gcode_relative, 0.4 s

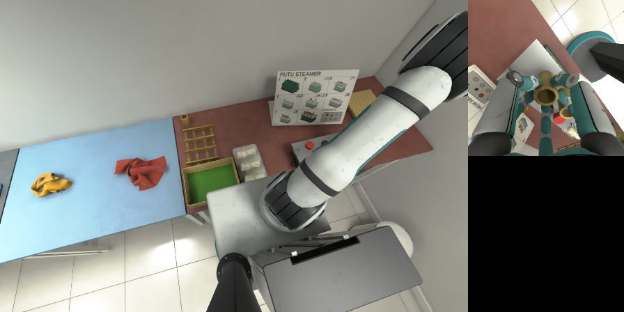R 262 -458 179, 0 0 -100, 10 100 0, 34, tips 0 -25 146, 24 -8 147, 15 21 146, -15 20 146, -24 -8 146. Base. Camera 0 167 937, 42 -11 -90, -27 -96 0

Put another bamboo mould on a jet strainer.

G91 G1 X-0.1 Y0.6 Z-3.3 A0.0 B0.0 C0.0 S19.8
M100 (thumb) 0.0 -1.4 0.9
M100 (index) 2.5 -1.3 1.9
M100 (middle) 1.5 2.0 1.5
M100 (ring) -1.3 1.9 1.7
M100 (little) -2.5 -0.6 1.3
